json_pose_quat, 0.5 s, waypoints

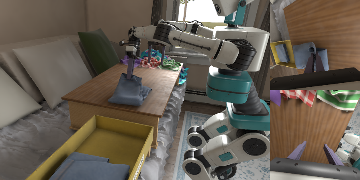R 484 -209 852, -1 26 -96, -100 -2 0, 79. L 558 106 830, -1 40 -92, 2 -92 -40, 8. Base. Camera 193 1060 1184, 30 -87 -39, -94 -33 2
{"right": {"position": [0.484, -0.209, 0.852], "rotation": [0.093, -0.709, 0.693, 0.095], "gripper": 0.079}, "left": {"position": [0.558, 0.106, 0.830], "rotation": [0.206, -0.979, -0.009, 0.002], "gripper": 0.008}, "base": [0.000, 0.000, 0.000]}

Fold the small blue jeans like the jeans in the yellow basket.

{"left": {"position": [0.558, 0.094, 0.818], "rotation": [0.209, -0.978, -0.009, 0.005], "gripper": 0.005}}
